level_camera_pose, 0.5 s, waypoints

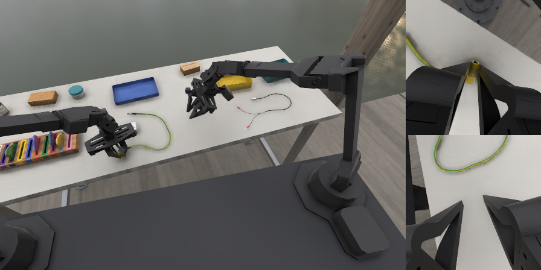R -44 587 550, -47 87 -13, -32 -3 95, 32. L -284 638 402, 3 100 2, -86 3 -51, 12. Camera 1499, 0 80 61, 100 0 0
R489647387453587487468497595032 L429660351503600502414503449012

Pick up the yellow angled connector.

L449657364502600502407503463007
